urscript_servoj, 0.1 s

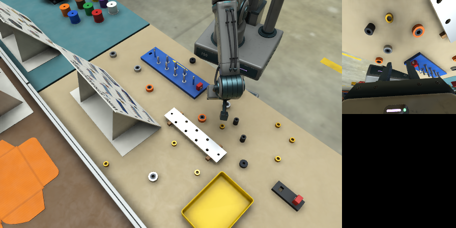R joints -3 35 26 100 -16 80 4, 447 136 97, -43 -26 -86, 52 -85 0, 40. Torso joints 505. Base. Camera 1035 323 883, -45 -32 -83, -53 85 -4
servoj([-0.0515, 0.6056, 0.4479, 1.7389, -0.2757, 1.3974, 0.0737])
rq_move(163)
set_torso([0.505])
set_base([0.000, 0.000, 0.0000])

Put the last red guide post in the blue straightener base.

servoj([-0.1056, 0.6954, 0.4051, 1.5583, -0.0874, 1.4390, 0.3502])
set_base([0.000, 0.000, -0.0002])
